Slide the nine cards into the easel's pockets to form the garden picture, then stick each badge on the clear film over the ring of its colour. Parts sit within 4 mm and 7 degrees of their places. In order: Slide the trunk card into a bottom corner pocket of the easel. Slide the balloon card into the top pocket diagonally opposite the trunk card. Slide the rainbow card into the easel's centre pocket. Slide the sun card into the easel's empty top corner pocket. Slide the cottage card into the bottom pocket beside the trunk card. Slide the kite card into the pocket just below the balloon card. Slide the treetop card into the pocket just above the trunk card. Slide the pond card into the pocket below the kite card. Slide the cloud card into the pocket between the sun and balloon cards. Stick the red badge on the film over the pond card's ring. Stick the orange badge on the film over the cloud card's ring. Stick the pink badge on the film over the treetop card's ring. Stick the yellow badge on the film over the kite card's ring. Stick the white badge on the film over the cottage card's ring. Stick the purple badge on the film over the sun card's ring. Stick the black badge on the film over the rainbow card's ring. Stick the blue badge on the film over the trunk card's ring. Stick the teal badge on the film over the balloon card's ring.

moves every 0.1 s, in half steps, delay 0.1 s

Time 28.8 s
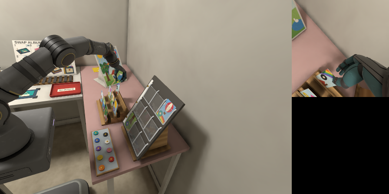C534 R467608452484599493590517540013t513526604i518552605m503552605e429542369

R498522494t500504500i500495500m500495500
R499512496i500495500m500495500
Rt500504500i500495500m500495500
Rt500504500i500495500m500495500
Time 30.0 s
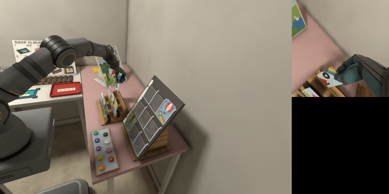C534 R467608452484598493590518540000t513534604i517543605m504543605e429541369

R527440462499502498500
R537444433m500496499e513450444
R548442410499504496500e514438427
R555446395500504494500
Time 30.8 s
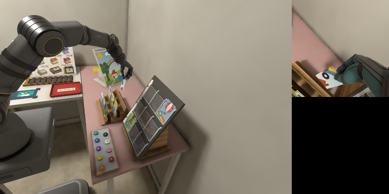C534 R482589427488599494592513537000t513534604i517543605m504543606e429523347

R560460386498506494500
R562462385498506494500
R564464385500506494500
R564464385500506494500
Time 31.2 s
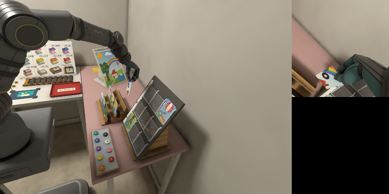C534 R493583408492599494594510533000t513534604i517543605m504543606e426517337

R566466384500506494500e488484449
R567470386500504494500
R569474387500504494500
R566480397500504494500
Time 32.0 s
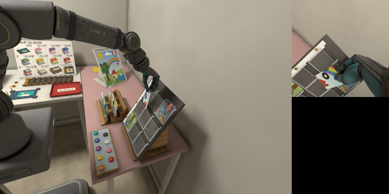C534 R514575374498600494596503529000t513534604i517543605m504543606e426515325

hold
Rm500496497
hold
hold
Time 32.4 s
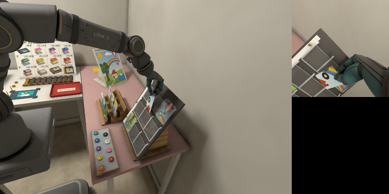C534 R516577372499600494596503529000t513534604i517543605m504542605e427516324

hold
hold
R503512503497490497500
R505522507493480494500
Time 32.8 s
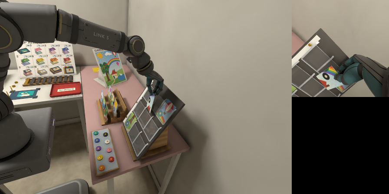C534 R516577372499600494595503530000t513534604i517543605m504542605e427516324

R505528507
R504524505497488497500
R500516506
R500510506
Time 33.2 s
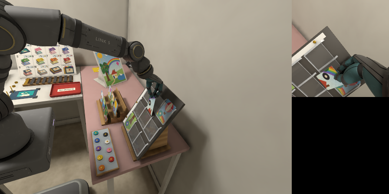C534 R517581373502600491593501538000t513534604i517543605m504542605e428517324

R503506503505490502500
R508504497510482505500
R506506493510484505500
R502508493507490502500
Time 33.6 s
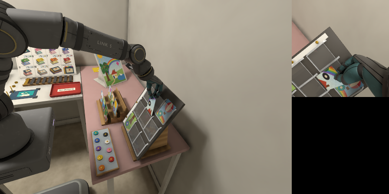C534 R518582373501600495590502544000t513534604i517543605m504542605e430518322

R499508496
hold
hold
R500500500
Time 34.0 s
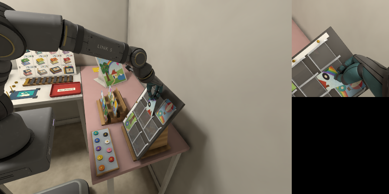C534 R517583373501600496589501546000t513534604i517543605m504542605e430518321

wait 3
R499506496503500501500t500507498i500496499m500498499
R498512494506500500500t500502499i500499499m500499499
R498512494t500499500i500501500m500501500
R499506496t500499500m500501500
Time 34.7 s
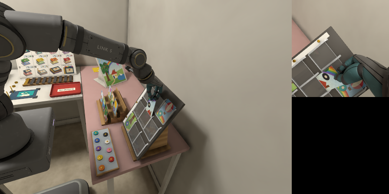C534 R517585373501600498589500546000t513533604i517544605m504543605e430518320

R499498498t500498500i500502500m500502500
R500490500t500498500i500502500m500502500
R502480499t500494500i500507500m500507500
R503470501t500493500i500508500m500509500
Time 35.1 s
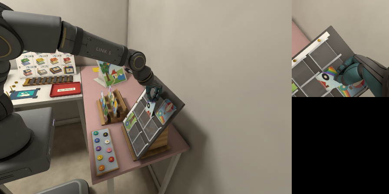C534 R517584372501600499589500546002t513531604i517546605m504545605e429518320

R491474505t500495500
R475488513501500502500
R451512529500500504500
R434530546498502507500
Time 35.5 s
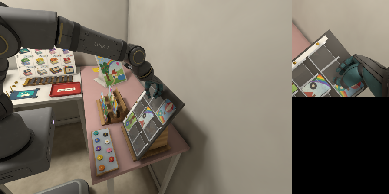C534 R515581374501600499589500546016t513525604i517553605m503554605e427516320

R421548559496504508500
R419556568497504510500e484492531
R417562571495504510500e493498532
R418564573495504510500
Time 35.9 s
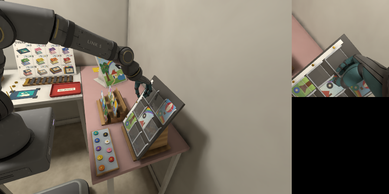C534 R501589384496600498590505544016t513525604i517553605m503554605e423514326

R418564573495504510500
R421562574495504510500
R421562574496504512500
R422562573497502510500
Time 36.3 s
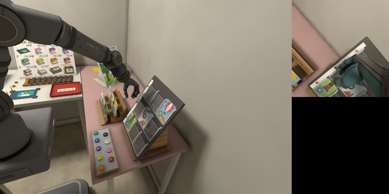C534 R487600396490599495590511542016t513525604i517553605m503554605e424515333

R427558567497502510500
R436554558498502507500
R451548539
R466542523
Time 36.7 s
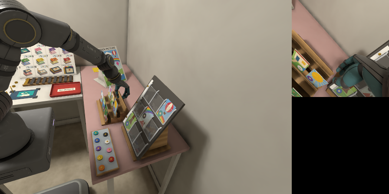C534 R475610407485599493590517540016t513525604i517553605m503554605e425518341

R483528511
hold
hold
hold
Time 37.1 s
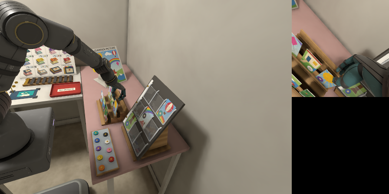C534 R472614409484599493590517540016t513525604i517553605m503554605e425519343

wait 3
R498516494499502503500t500504500i500495500m500496500
R495530493
R493534494t500504500i500495500m500496500
R497524497t500504500i500495500m500496500
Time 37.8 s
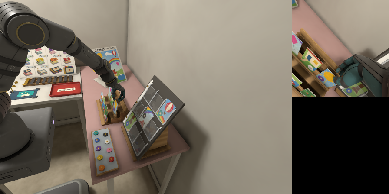C534 R471617409483598493590518539009t513528604i517549605m504551605e426520344

R499512498i500495500m500496500
Rt500503500i500494500m500496500
Rt500504500m500495500
Rm500496500
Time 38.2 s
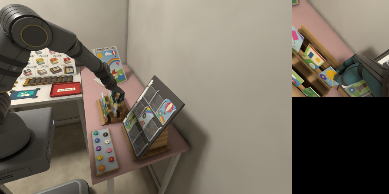C534 R471620409483598493590518539001t513531604i517544606m504546605e427520345

Rt500501500i500497499m500500501
Rt500504498i500495498m500500499
R502490499t501508497i500493497m500499498
R504476500t501511496i499492497m500498498
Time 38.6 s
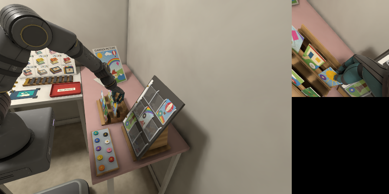C534 R471620409483598493590518539000t513532604i518542605m503544605e427520345

R507456502
R511440502t501509497
R523422498499502498500m500498499
R533410492
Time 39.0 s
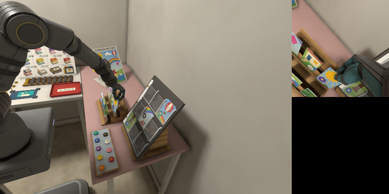C534 R472612409483598493590518539000t513533604i517542605m503544604e425518342

R551400481500504496500
R565398474500504494500
R576398468501506491500e498492471
R581400466499506492500
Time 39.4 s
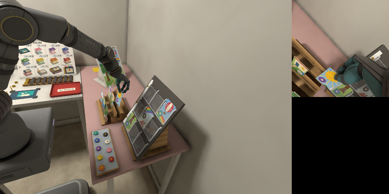C534 R481596406486599493592515537000t513533604i517542605m503544604e423515337

R583400465501506491500
R583402465499506492500
R584402467500506489500
R586402466498506490500
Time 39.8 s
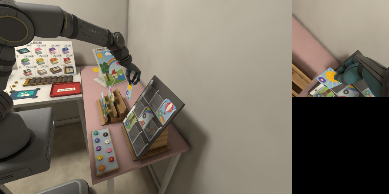C534 R495579401491599494594511534000t513533604i517542605m503544604e424516334

R586404468500508489500
R586408468
R582418474500506494500
R575430479500504494500
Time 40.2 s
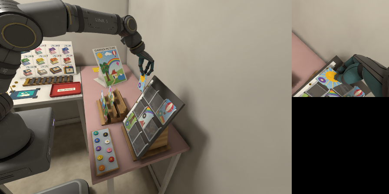C534 R509563396496600494595506530000t513533604i517542605m503544604e430520336

R563454485
R547476489
R528492494
hold
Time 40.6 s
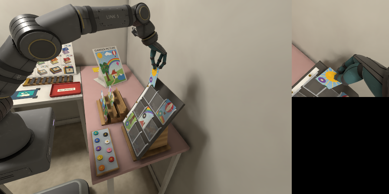C534 R520555393498600494596504529000t513533604i517542605m503544604e436526340

hold
hold
hold
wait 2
R503510501505510496500
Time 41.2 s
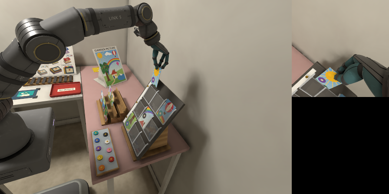C534 R521555393498600494596504529000t513533604i517542605m503544604e437526340

R505520502508516493500
R505526502506516493500
R505522502
R502514506502504499500
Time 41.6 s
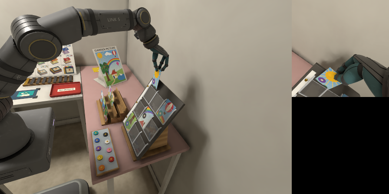C534 R521559394501600497598500521000t513533604i517542605m503544604e435525339

R500508506503500501500
R503504503505490502500
R508504497510482505500
R506506493510482503500
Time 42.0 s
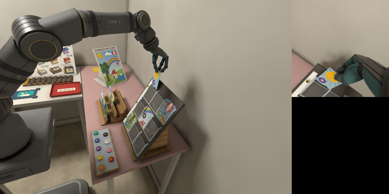C534 R522560395500600500597500525000t513533604i517542605m503544604e436525338

R501510491
hold
hold
hold
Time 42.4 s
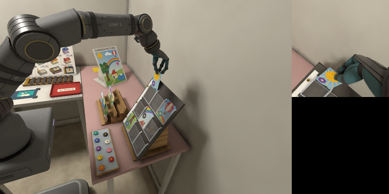C534 R522561394499600502595500530000t513533604i517542605m503544604e436524336

hold
R499506496503500501500t501505499i500497499m500499500
R496512495t499500500i500499500m500499500
R496512495503500501500t500499500i500501500m500501500
R499506496t500498500i500501500m500502500
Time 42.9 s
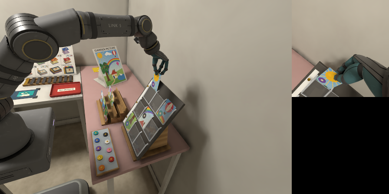C534 R521563394499600504595500530000t512532604i517542605m503545605e435524335

R501496497t500498499i500503500m500503499
R502490499t500498500i500507502m500504500
R503480501t501493499i500511499m500507500
R501474502t501493500i500514500m500506501
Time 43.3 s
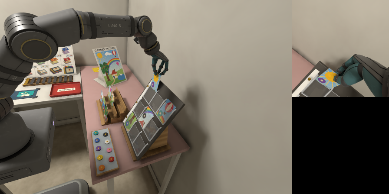C534 R521562394499600504595500530007t512528604i517546606m503549604e435524335

R489480504t500496500i500509499
R470498511i500504500m500502501
R445526524499498503500
R427552540498498505500e470474494
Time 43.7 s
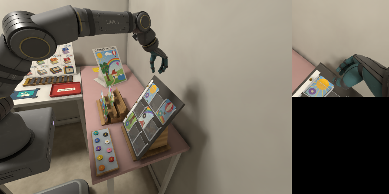C534 R517561396498600504595500530017t512524604i517554605m503553605e433522335

R416572550496496508500
R414582555496494508500
R413586558495494508500
R413588560495494508500
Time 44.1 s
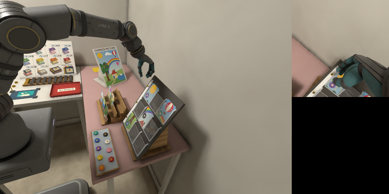C534 R503574405494600501594505532017t512524604i517554605m503553605e428518336

R413588560495494508500
R413588558495494508500
R411588558495494508500
R413590558496494508500
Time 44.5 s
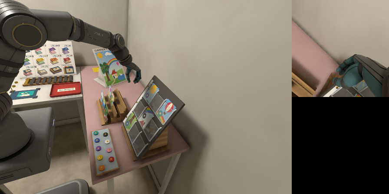C534 R487589415490599497593511535017t512524604i517554605m503553605e427519341

R413588558496494508500
R412586556496494508500
R414582551496496506500
R422576543496496506500
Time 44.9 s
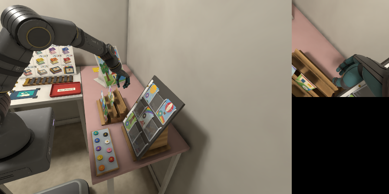C534 R472604424486599494591515538017t512524604i517554605m503553605e426522349

R440564528
R461552514
R480532503e505510509
Re507506502
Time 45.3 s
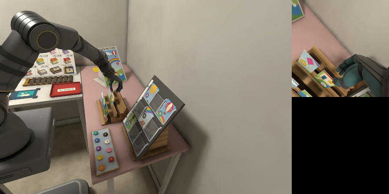C534 R464614428484598493591517539017t512524604i517554605m503553605e426525354

hold
hold
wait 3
R499516498501498502500t500504500i501495500m500495500
R497530497
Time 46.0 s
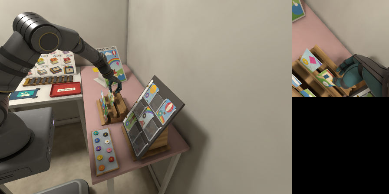C534 R463615428484598493591517539017t512524604i517554605m503553605e427525354

R494534496t500504500i500495500m500494500
R497526497t500504501i500495500m500494500
Rt500503500i500495500m500494500
Rt500504500i500494500m500495500
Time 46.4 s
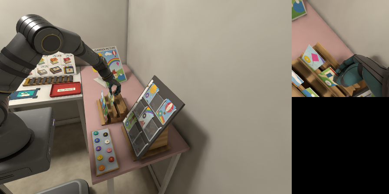C534 R462620428483598493590518540005t512529605i518547606m503546606e428527355

R501500497t500506500i500495500
hold
Rt500502499m500498499
R501498497t501505498i499495498m501496498
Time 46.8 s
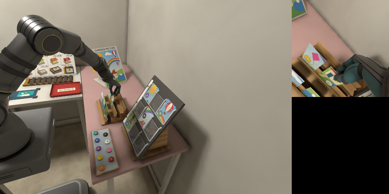C534 R462620428484598493590518540000t512532605i518543606m503543606e428527355

R502490499t501509496i499493497m501495497
R504476500t501511495
R507456502
R511442500
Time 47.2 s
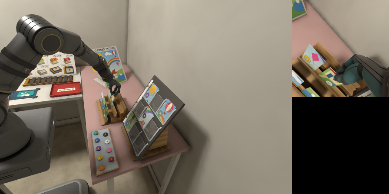C534 R463618428484598493590518540000t512531604i518540605m504541605e427526354

R516440486i500497499m500497499
R523446464499502498500
R535454432500502496500
R546458404500504494500
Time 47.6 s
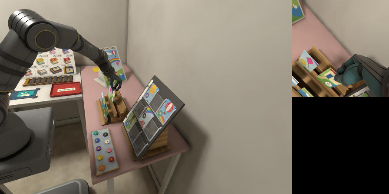C534 R466608425484598493590517539000t512532604i518540605m504542605e425521348

R555462388500506494500
R559464382499506492500
R564468383499508492500
R568470383499508492500
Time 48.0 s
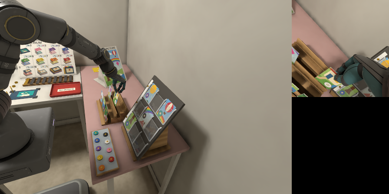C534 R475602407489599494592513537000t512532604i518541605m504542605e420514338

R571474385499508492500
R573476386499506492500
R576478387498506490500
R579482390499506492500
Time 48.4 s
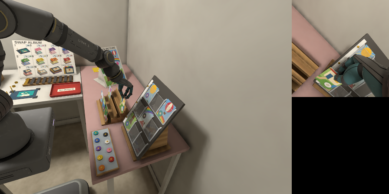C534 R487598387493600494594508533000t512532604i518541605m504542605e416511331

R578490399499506492500
R573498414500506494500e521508471
R562508437
R548514457
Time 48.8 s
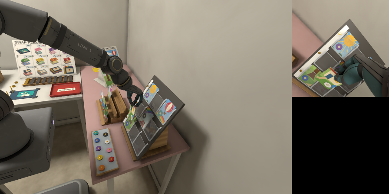C534 R500596371497600494595504529000t512532604i518541605m504542605e419512326

R530514478t502511496m500496497
R514508491499500498500
hold
hold
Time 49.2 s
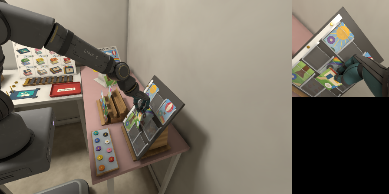C534 R505598367498600494596504529000t513532604i518541605m503542605e422513325

hold
hold
hold
R504512500506502498500
R507524502511502496500
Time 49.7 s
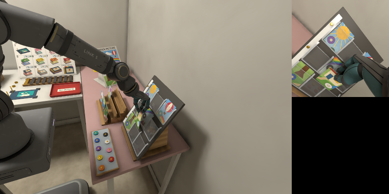C534 R505598367499600495596503529000t513532604i518541605m503542605e422513325

R507530502
R505524502
R502516506
R500508506502498499500
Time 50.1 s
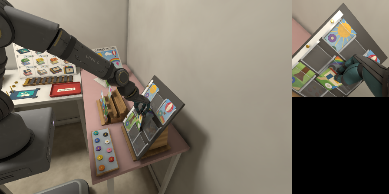C534 R506603368500600499596500528000t513532604i518541605m503542605e424514326

R503506503505490502500
R506504498510482503500
R506506493510484503500
R502508495
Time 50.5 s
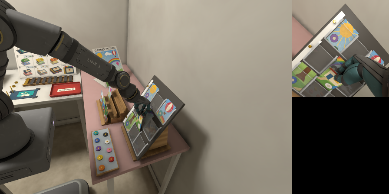C534 R507604368499600503594500535000t513532604i518541605m503542605e426516322

R499508496i499496498m501497499
hold
hold
hold
